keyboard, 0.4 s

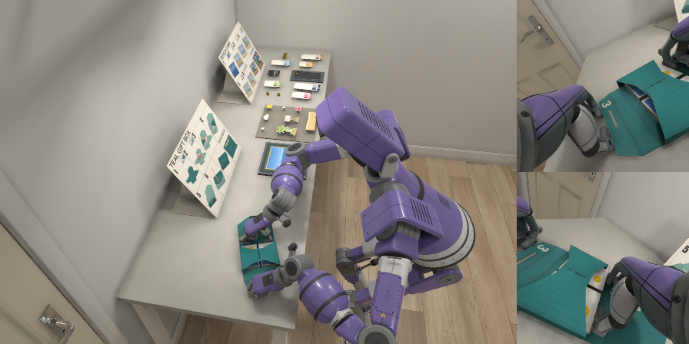R -54 1165 785, 1 99 -14, -99 0 -11, 27, tips 16 17 107, 17 76 108, 6 43 74, -10 40 66. L -30 1168 607, -2 99 13, 99 0 12, 10, tips 18 -29 106, 17 -65 108, 7 -43 74, -10 -40 66. Base. Camera 1163, -3 71 71, 100 4 0

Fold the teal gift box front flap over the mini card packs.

R> d1 s8 k3 x1
